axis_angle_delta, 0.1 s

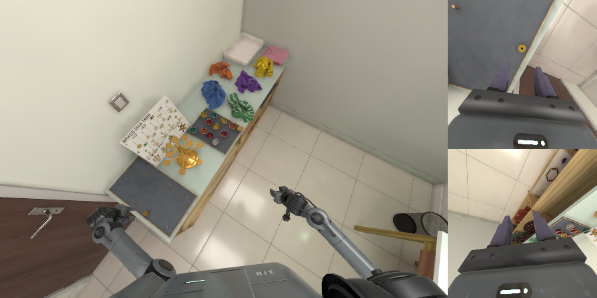R 266 -300 235, 35 0 -94, 0 100 0, 46. L 229 510 185, 0 0 -100, -92 39 0, 49. Base. Head -6 69. Camera 216 -6 1078, 36 -4 -93, -10 -99 0

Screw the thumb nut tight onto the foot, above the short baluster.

right position: 0.0 0.0 0.0
left position: 0.0 0.0 -0.3; rotation: 0.02 0.01 -1.00 0.5
head: 0.2 0.0
